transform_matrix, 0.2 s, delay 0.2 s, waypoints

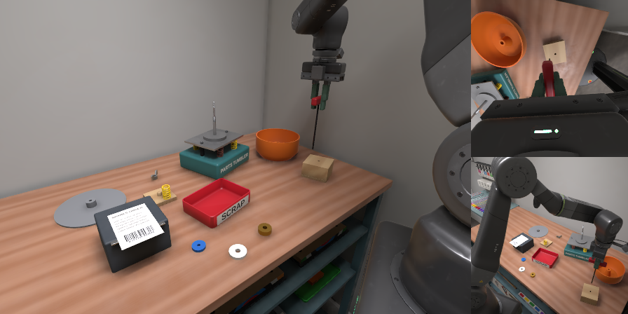R 393 -414 228, -2 3 -100, -100 9 2, 16. Base. Camera 183 348 402, 50 -76 -42, -83 -56 0
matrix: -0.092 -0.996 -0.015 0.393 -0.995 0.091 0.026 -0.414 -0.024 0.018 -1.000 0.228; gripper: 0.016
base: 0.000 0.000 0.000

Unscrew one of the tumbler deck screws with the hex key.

matrix: -0.410 -0.912 -0.002 0.488 -0.912 0.410 0.016 -0.392 -0.014 0.009 -1.000 0.257; gripper: 0.000
